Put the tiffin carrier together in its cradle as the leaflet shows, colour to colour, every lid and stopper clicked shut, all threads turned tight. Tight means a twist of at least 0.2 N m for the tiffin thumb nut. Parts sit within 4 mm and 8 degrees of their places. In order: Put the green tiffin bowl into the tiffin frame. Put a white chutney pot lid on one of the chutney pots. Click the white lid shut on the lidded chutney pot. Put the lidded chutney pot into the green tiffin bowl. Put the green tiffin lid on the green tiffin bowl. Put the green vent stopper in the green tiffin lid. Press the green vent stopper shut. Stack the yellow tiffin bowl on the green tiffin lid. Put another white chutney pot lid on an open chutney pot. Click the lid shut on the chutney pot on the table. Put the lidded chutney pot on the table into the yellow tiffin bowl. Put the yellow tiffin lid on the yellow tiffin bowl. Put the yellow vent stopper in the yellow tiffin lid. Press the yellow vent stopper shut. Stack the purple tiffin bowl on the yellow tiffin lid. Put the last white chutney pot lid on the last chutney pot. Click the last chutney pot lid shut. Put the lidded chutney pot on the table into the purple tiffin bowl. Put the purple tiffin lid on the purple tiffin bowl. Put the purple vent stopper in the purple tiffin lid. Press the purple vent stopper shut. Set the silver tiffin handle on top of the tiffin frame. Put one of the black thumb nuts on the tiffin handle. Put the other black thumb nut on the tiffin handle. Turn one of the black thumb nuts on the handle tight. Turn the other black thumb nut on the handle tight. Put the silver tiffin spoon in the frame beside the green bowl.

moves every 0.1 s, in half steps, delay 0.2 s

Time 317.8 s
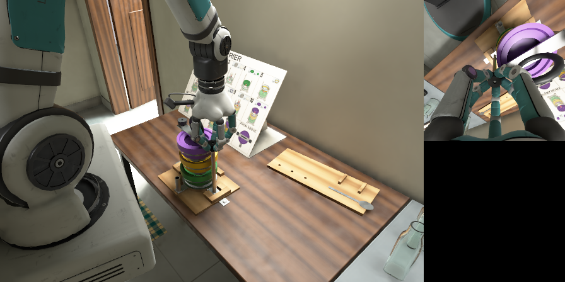C535 R497610405500600499581500559020t500481646i517490646m514513646r493515646l484498646e459470352

Ri482516488l521497489
hold
Rt500511494i484513489m485489490r506483490l518498490
R498496499500482500500t500505497i493506496m493496496r502492496l508499496
R500496497500458500500t500499500i500499500m501500500r500501500l500501500
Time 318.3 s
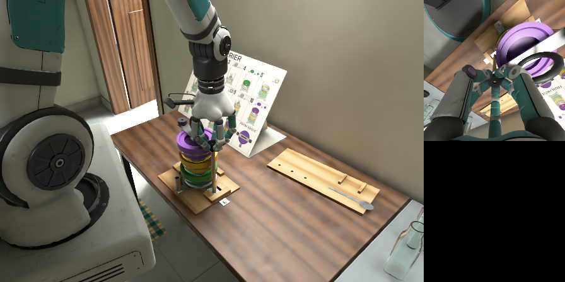C535 R497610405500600500581500559020t500481646i517491646m513513646r493515646l484497646e459470352

R500496497502444501500i500499500m501500500l499500500
R500498497502440501500t500499500i500499500m501500500r501501500
R500498497500440500500i500499499m501500499r501501499l499501499
R498498499500442500500t500499500
R498498499500460500500l500501499
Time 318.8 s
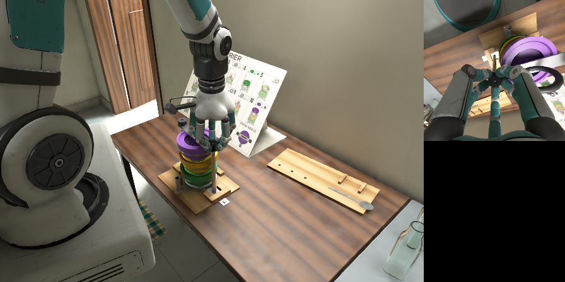C535 R497610405500600500549500587024t500479646i520491647m514515646r491516647l481495647e459470351

R500498497501484498500
Rm501499500
R498498496500500500500
hold
Rt500500501i500503500m499501501r497499501l500497501
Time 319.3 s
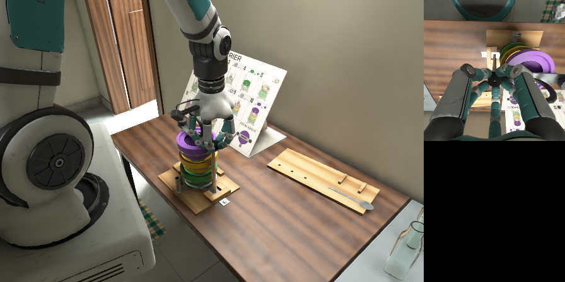C535 R497610405500600500527500596025t500478646i520490646m514516646r492517646l481496646e458470351

Rt500503501i497505500m497499501r499496501l503498501
Rt500504500i501503500m496498500
Rt500505500m496496500r499499500l504501500
Rt500503498i496503498m497497498r502496498l504501498
Rt500508495i487505493m493490493r507489493l511503493
R500500497500502500500t500511493i483506491m490487490r509486490l515504490
